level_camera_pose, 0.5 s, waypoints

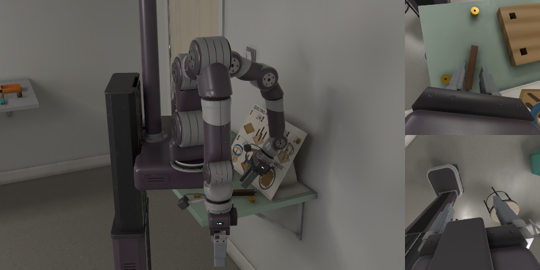R 35 743 1068, 0 100 0, 5 0 -100, 94. L 161 915 1779, -58 81 -2, -4 0 100, 35. Base. Camera 972, 0 37 93, 100 1 0
R509686517500600500505500400094 L540729695442581498496500600035 B500500500

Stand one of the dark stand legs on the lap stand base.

L540737694442582497496500600035
